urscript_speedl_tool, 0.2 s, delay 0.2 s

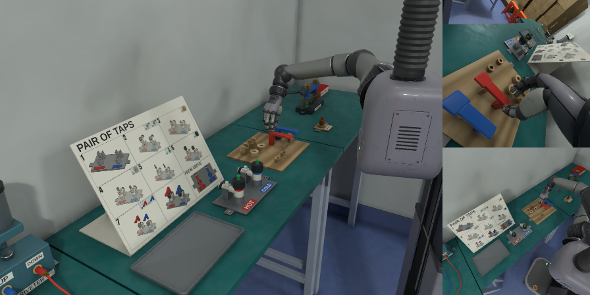R 179 556 1322, 0 100 0, -55 0 -83, 28, tips 13 19 104, 20 59 105, 5 60 105, -8 34 56. Base. Camera 639, -1 43 90, 100 3 0

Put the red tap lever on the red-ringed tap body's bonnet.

speedl(in_tool([-0.002, 0.002, 0.030, 0.00, 0.00, 0.00]), a=5)
rq_move(166)
set_thumb([0.000, 0.000, 0.000])
set_index([0.000, 0.000, 0.000])
set_middle([0.000, 0.000, 0.000])
set_ring([0.000, 0.000, 0.000])
set_base([0.000, 0.000, 0.00])
